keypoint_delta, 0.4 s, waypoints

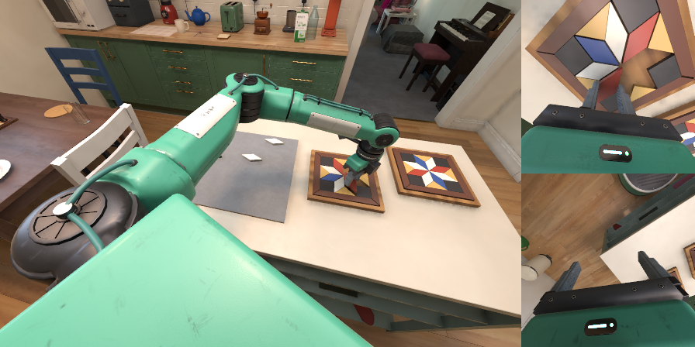R 609 272 -38, 0 100 0, -79 0 61, 110. L 315 525 421, -1 100 0, 85 1 53, 33. Base. Head 38 49. Camera 580, 0 76 65, 100 0 0

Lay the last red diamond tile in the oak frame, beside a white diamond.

R500500500500500500500500500 L502504497492499497509500506 B500500500 E500500
